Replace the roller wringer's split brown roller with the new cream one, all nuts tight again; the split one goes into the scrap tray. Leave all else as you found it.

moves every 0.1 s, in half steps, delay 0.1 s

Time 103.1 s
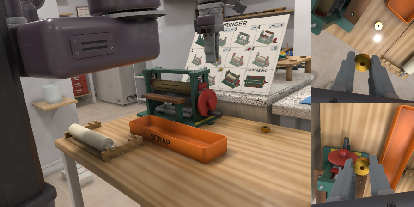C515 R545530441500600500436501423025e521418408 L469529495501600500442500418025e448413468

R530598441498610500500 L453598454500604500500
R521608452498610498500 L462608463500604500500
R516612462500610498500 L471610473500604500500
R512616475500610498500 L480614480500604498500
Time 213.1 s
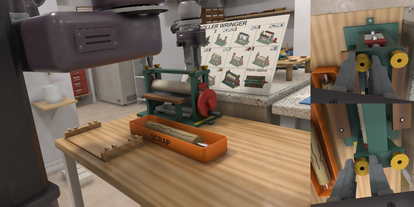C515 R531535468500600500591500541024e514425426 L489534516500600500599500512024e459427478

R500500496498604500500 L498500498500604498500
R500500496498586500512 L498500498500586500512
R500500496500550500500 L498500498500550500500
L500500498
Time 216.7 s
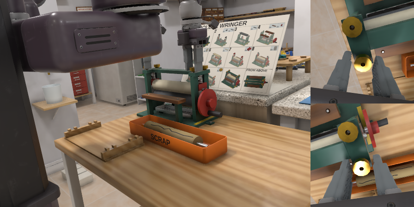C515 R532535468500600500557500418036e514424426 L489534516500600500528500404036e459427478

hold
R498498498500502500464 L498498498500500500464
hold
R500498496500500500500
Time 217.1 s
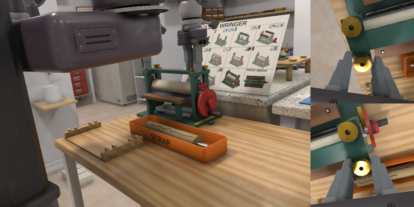C515 R531535468500600500556500417024e514424426 L489534516500600500528500404024e459427478

hold
R500498496500506500500 L500498498500508500500
R500500496500540500500 L500498498500540500500
R500500496500578500500 L500498498500578500500
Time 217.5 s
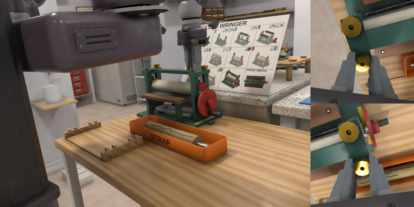C515 R531535468500600500552500414024e514424426 L489534516500600500522500403024e459427478

R500500496500602500500 L500498498500602500500
R500500496500614500500 L500498498500614498500
R500500496500618500500 L500498498500616498500
R500500496500618500500 L500498498500618498500
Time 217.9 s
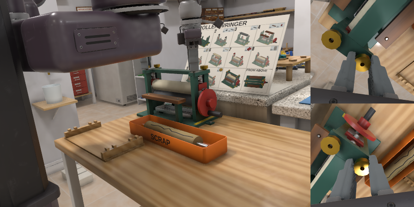C515 R531535468500600500478500402024e514424426 L489534516500600500449500414024e459427478

R500500496500618500500 L500498498500618498500
R500500496500618500500 L500498498500618500500
R500500498500618502500 L500498498500618500500
R500500498500618502500 L500498498498618500500
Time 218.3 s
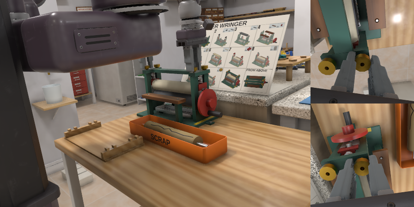C515 R531535468500600500411501454024e514424426 L489534516500600501401500484024e459427478

R502500498500620500500 L500498498498618500500
R502500498500620500500 L500498498498618498500
R502500498500618502500 L500498498500620498500
R502500498500618502500 L498498498500620498500
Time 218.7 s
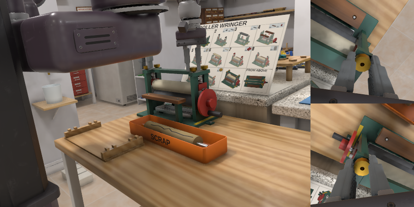C515 R531535468501600500408501539024e514424426 L489534516500600500424500565024e459427478

R502500498500618500500 L498498498500618500500
R502498498500618500500 L498498498500618500500
R502498496500618500500 L498498498500618500500
R502500496500620500500 L498498498500618500500
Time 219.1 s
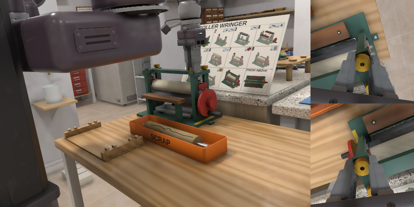C515 R531535468500600500482500598024e514424426 L489534516500600500513500599024e459427478

R502500496500618500500 L498498498500618500500
R502500496500618500500 L498498498498618500500
R502500496500618500500 L498498498498618500500
R502500496500618500500 L498498498500618500500
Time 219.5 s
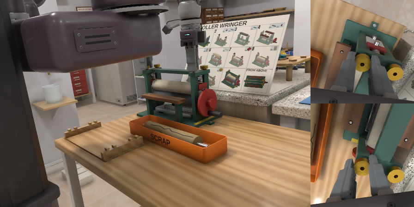C515 R531535468500600500555500583024e514424426 L489534516500600500578500562024e459427478

R502500496500618500500 L498498498500618500500
R502500496500616500500 L498498498500616500500
R502500496500606500500 L498498498500606498500
R502500496500588500512 L500498498500586500512
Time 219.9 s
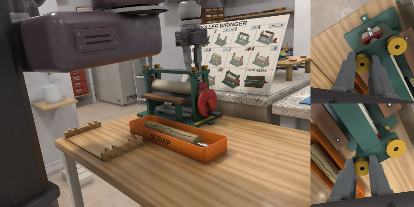C515 R531535468500600500599500513024e514425427 L489534516500600500598500481024e459427478

R501500494500552500500 L500498498500552500500
R500498496
R498496498500502500500 L498498498
R498498498500494500500 L498498498500492500500
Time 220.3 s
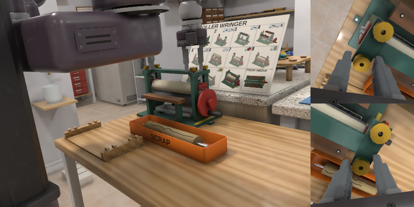C515 R532536468500600500598500481036e514424426 L489534516500600500587501451036e459427478

R500498498500460500500 L498498498500460500500
R500498498500422500500 L500498498500422500500
R500498498502396500500 L500498498500398500500
R500498498502386500500 L500498498500386500500
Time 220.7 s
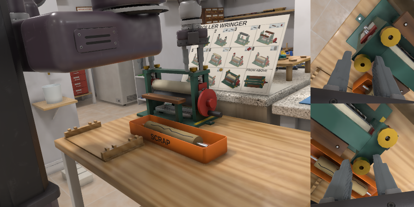C515 R532535468500600499598500519036e514424426 L489534516500600500599500488036e459427478

R500498498500382500500 L500498496500382500500
R500498498500382500500 L500498496500382502500
R500500498500382500500 L500498498500382502500
R500500498500382500500 L500498498500382502500
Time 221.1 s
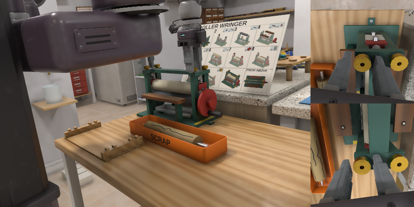C515 R532535468500600500539500592036e514424426 L489534516500600500565500576036e459427478

R498498498500382500500 L498500498502382502500
R498498498500382500500 L498500498502382502500
R500498496500382500500 L500498498500382500500
R500498498500382500500 L500496498500382500500
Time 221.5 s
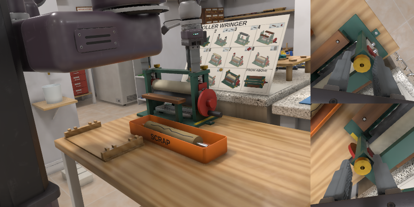C515 R531536468500600500464500593036e514424426 L489534516500600500495500600036e459427478

R500498498500382500500 L500498498500380500500
R500498498500382500500 L500498496500382500500
R500498498500382500500 L500498496500382500500
R500498498500382500500 L500498498500382502500
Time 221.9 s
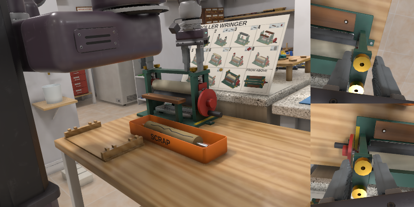C515 R532535468500600500405500532036e514424426 L489534516500600500420500560036e459427478

R498498496500382500500 L500498498500382502500
R500498496502382500500 L500498498502382500500
R500498498502382500500 L498498498502382500500
R500498498500382498500 L498498498500382500500
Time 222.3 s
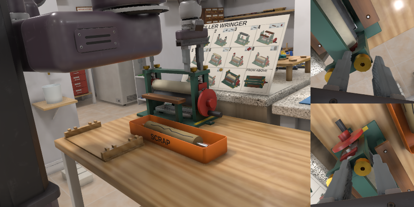C515 R532535468500600500415500448036e515424426 L489534516500600500403500476036e459427478

R498500498500380498500 L500498498500382500500
R498500498500382500500 L500498498500382500500
R500498498500382500500 L500498498500382502500
R500498498502384500500 L500498498500384502500
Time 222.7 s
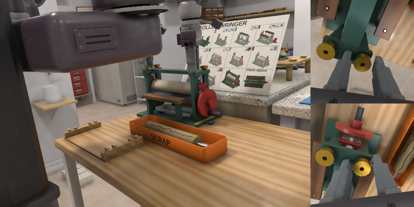C515 R531536468500600500486500401036e514424426 L489534516500600500456500410036e459427478

R500498498502396500500 L500498496502396502500
R500498496500414500500 L498498496502414500500
R500498498500448500500 L498498498502448500500
hold
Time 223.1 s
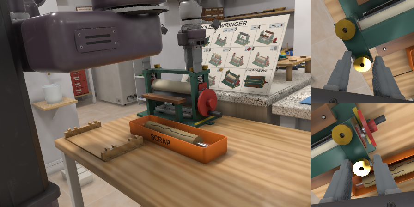C515 R532535468500600500555500417036e514424426 L489534516500600500527500404036e459427478

L500498498500498500500
hold
R500498496500500500464 L500498498500500500464
hold
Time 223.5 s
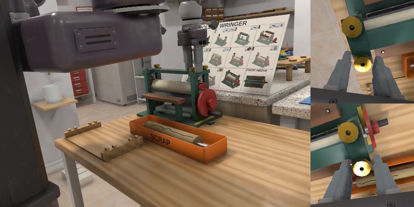C515 R532536468500600500556500417035e514424426 L489534516500600500528500404036e459427478

hold
hold
R499498494500508500500 L500498498500508500500
R499498494500540500500 L500498498500542500500
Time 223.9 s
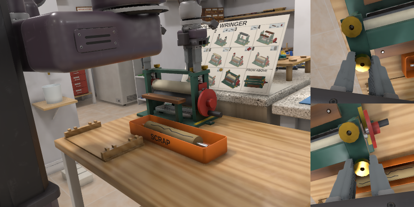C515 R532536468500600500555500416025e515424426 L489534516500600500526500404025e459427478

R499498494500578500500 L500498498500578498500
R500498496500604500500 L500498498500602498500
R500498496500614500500 L500498498500614500500
R500498496500618500500 L500498498500618498500
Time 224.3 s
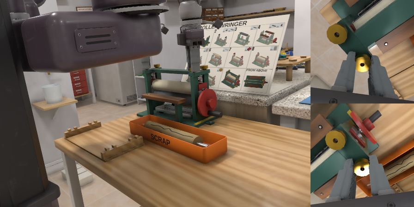C515 R532536468500600500500500400025e514424426 L489534516500600500469500405024e459427478

R500498496500618500500 L500498498500618498500
R500498496500618502500 L500498498500618498500
R500498498500618502500 L500498498500618500500
R500498498498618500500 L500498498500618500500
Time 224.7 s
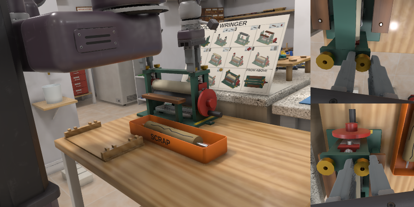C515 R532536468500600501423500436025e514424426 L489534516500600500407500463024e459427478

R500498498498618500500 L500498498500618498500
R500498498500618500500 L500498498500618498500
R502498498502618500500 L500498498498618498500
R502498498502620500500 L500498498498618500500
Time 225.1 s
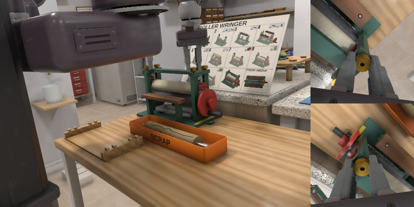C515 R531536468500600500404500529024e514424427 L489534516500600500418500557024e459427478

R502498498500620500500 L498498498500618500500
R502498498500618500500 L498498498500618498500
R502498498500618500500 L498498498500618498500
R504498498500620500500 L498498498500618500500
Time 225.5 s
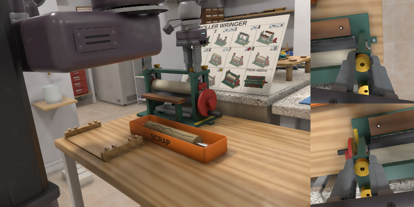C515 R531536468500600500451500587024e514424427 L489534516500600500480500598024e459427478

R504498498500618500500 L498498498500618500500
R504498496500618500500 L498498498500618500500
R504498496500618500500 L498498498500618500500
R504498496500618500500 L498498498500618500500
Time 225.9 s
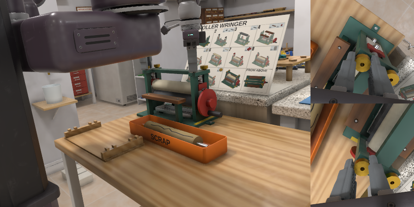C515 R531536468500600500536500593024e514424427 L489534516500600500563500578024e459427478

R504498496500618500500 L498498498500618500500
R503498494498618500500 L498498498500618500500
R501498494498616500500 L498498498500616500500
R501498494498606500500 L498498498500606500500
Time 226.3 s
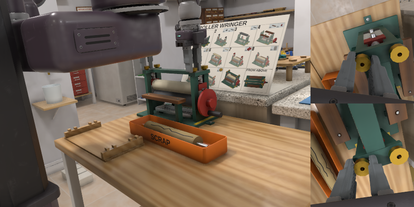C515 R531536469500600500597500523024e514424427 L489534516500600500600500492024e459427478

R501498494500588500512 L498498498498588500512
R501498494500552500500 L500498498498552500500
L500498498
hold
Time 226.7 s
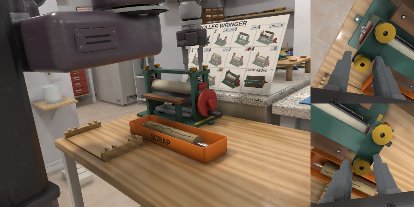C515 R532536468500600500598500481036e515424426 L489534516499600500588500452036e459427478

R498498498500494500500 L498498498500492500500
R498498498500460500500 L498498498500460500500
R500498498500422500500 L500498498502422500500
R500498498500398500500 L500498498502398500500
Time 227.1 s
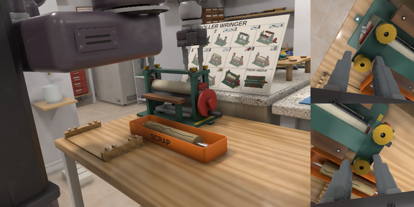C515 R531536468500600500600500501036e515424427 L489534516500600500595500470036e459427478

R500498498500386500500 L500498496500386500500
R500498498500382500500 L500498496500382500500
R500498498500382500500 L500498498500382502500
R500498498500382500500 L500498498500382502500
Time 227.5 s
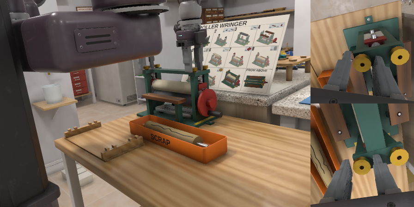C515 R532536468500600500567500575036e514424427 L489534516500600500586500551036e459427478

R500500498500382500500 L500498498500382502500
R498500498500380500500 L498498498500382500500
R498498496500380500500 L500498498502382500500
R500498496500382500500 L500498498500382502500
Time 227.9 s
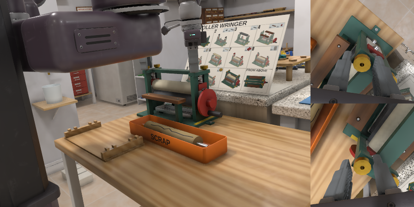C515 R532536468500600500485501599036e514424427 L489534516500600500516500599036e459427478

R500498498500382500500 L500498496500382502500
R500498498500382500500 L500498498500380500500
R500498498500382500500 L500498498500380500500
R500498498500382500500 L498498498500382500500
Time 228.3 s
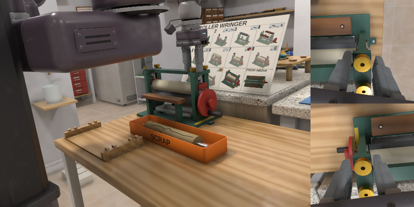C515 R532536468500600500409500542036e514424427 L489534516500600500426500568036e459427479

R500498498500382500500 L498498498500382502500
R500498498500382500500 L500498498500382502500
R500498498500382500500 L500498498502382500500
R500498498502382500500 L500498496502382500500
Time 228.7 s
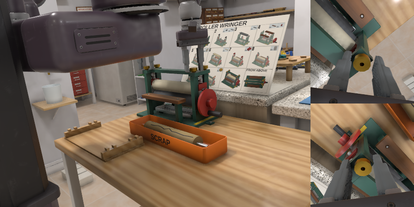C515 R532536468500600500409500458036e515424427 L489534516500600500401500487036e459427478

R498498498502380500500 L500498496500382500500
R498498498500382500500 L500498498500382500500
R500498498500382500500 L498498500500382502500
R500498498500382500500 L500498498500382502500
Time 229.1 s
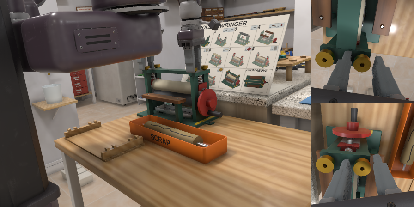C515 R531536468500600500464500407036e515424427 L489534516500600500437500422036e459427479

R500498498502384500500 L500498498502384500500
R500498496502396500500 L500498496502396500500
R500498496502414498500 L498498496500412500500
R500498498500448498500 L500498498500448500500
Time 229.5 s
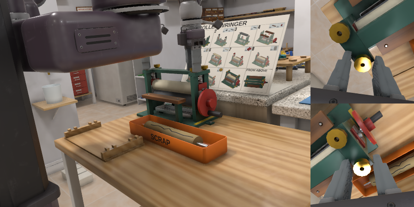C515 R532536468499600500543500410036e515424426 L489534516500600500513500401036e459427478

hold
L500498498
hold
R498498496500500500464 L498498498500500500464
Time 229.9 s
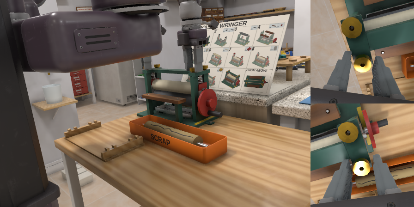C515 R532536468500600500556500417036e515424427 L489534516500600500528500404036e459427478

hold
hold
hold
R500500496500508500500 L500498498502508500500
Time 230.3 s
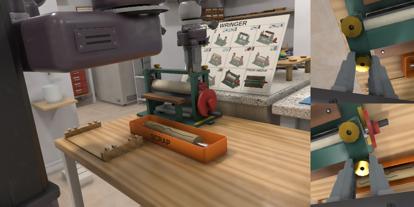C515 R531536468500600500556500417024e514424427 L489534516500600499528499404024e459427479

R500500496500540502500 L500498498502540500500
R500500496500578502500 L500498498500578500500
R500500496500604500500 L500498498500602500500
R500500496500614500500 L500498498500614500500
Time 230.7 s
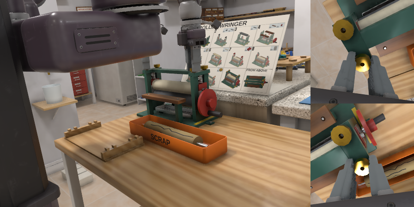C515 R531536468500600500521500402024e515424427 L489534516500600500490500401024e459427478

R500500496500618500500 L500498498500618498500
R500500496500618500500 L500498498500618498500
R500500496500618500500 L500498498500618498500
R500500496500618500500 L500498498500618498500
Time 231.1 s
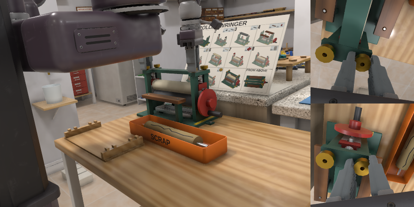C515 R531536468500600500439500421024e514424427 L489534516500600500417500444024e459427478

R500500498500618500500 L500498496500618498500
R500500498500618500500 L500498496500618500500
R502500498500618500500 L500498496498618500500
R502500498500618500500 L500498496498618500500
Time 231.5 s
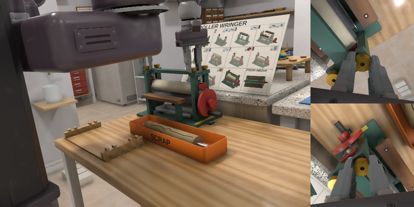C515 R531536468501600500400501508024e514424427 L489535516500600500407500538024e459427478

R502500498500618502500 L498498496498618500500
R502500498500618502500 L498498496498618500500
R502500498500618500500 L498498496498618500500
R502500498500618500500 L498498496498618498500
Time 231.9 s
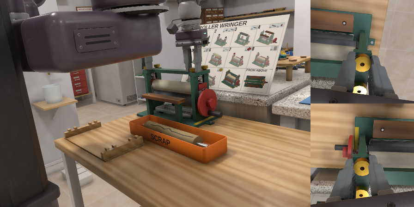C515 R531536468500600500433500575024e514424427 L490535516500600500460500591024e459427478

R502500496500618500500 L498498498498618498500
R502500496500618500500 L498498498498618500500
R502500496500618500500 L498498498500618500500
R502500496500618500500 L498498498500618500500
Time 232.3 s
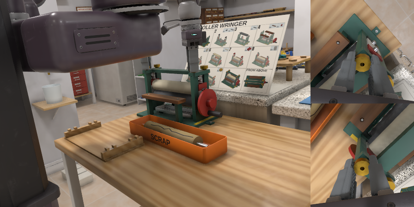C515 R531536468500600500515500599024e514424427 L490535516500600500545500590024e459427478

R502500496500618500500 L498498498500618500500
R502500496500620500500 L498498500500618500500
R502500496500620500500 L498498500500620500500
R502500496500616502500 L498498500500616500500
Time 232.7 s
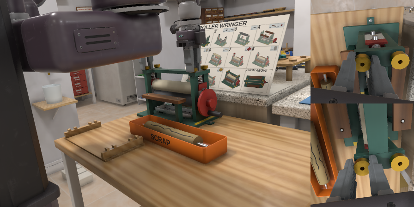C515 R531536468500600500585500552024e514425427 L489535516500600500597500523024e459427478

R502500496500604502500 L498498500500604500500
R501500494500588500512 L500498500500588500512
R501500494498552500500 L500498500500552500500
hold
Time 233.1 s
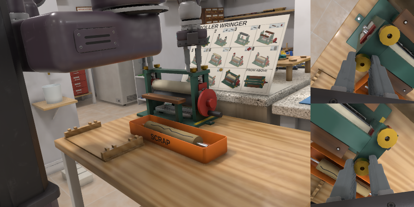C515 R532536468500600500598500482036e515425427 L489535516500600500588501453036e459427478

R500498500500502500500 L498498498500502500500
R498498498502492500500 L498496498500492500500
R498498498500456500500 L498496496500456500500
R500496498500416500500 L500498496500416500500
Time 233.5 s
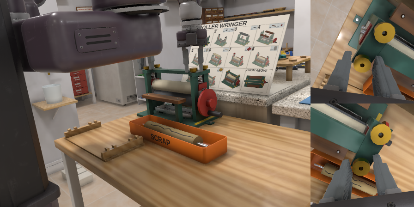C515 R532536468500600500599500487036e515425427 L489534516499600500590501457036e459427478

R500498498500392500500 L500500498500392500500
R500498498500384500500 L500498498500384500500
R500498498500382500500 L500498498500382500500
R500498498502382500500 L500498498500382502500
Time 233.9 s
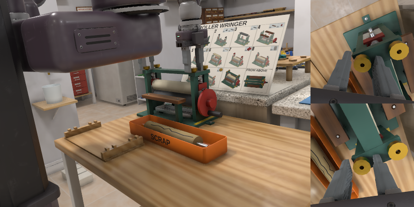C515 R532536468500600499579500561036e514425427 L489535516500600500594500534036e459427479

R498498498500382500500 L500498498500382502500
R500498498500382500500 L500498496502382502500
R500498498500382500500 L500498498502382502500
R500500496500382500500 L500498498500382500500
